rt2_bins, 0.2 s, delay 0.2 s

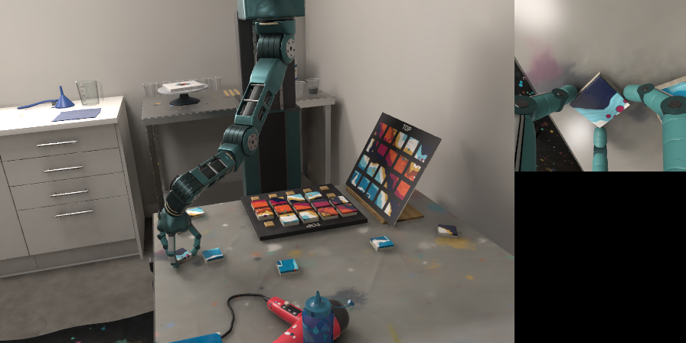R 390 -389 18, 0 1 -100, 70 72 0, 66, tips 0 -41 152, 36 21 153, -36 21 152. Base. Camera 1509 -319 705, -92 15 -37, 18 98 -6

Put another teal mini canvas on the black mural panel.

0 128 128 131 128 128 128 179 128 130 127 125 126 126 131 126 126 128 128 128
